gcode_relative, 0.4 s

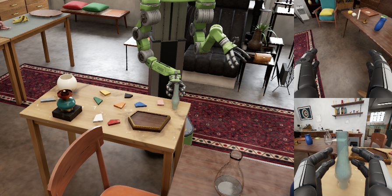R 581 -126 887, 97 -26 0, -26 -97 0, 46, tips 19 -32 147, 18 29 146, -18 29 146, -18 -30 146. L 551 292 1051, 68 46 -58, 55 -83 -1, 126, tips 18 74 147, 18 -74 147, -18 -74 147, -18 74 147. Base. Camera 1970 -613 1713, -84 18 -51, 20 98 2

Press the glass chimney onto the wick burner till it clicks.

T1 G91 G1 X-0.1 Y0.2 Z-1.9 A0.0 B0.0 C0.0 S30.7
T1 M100 (thumb) 0.0 5.7 -1.4
T1 M100 (index) 0.0 -8.5 -1.7
T1 M100 (middle) 0.0 -9.2 -1.8
T1 M100 (ring) 0.0 8.9 -1.8
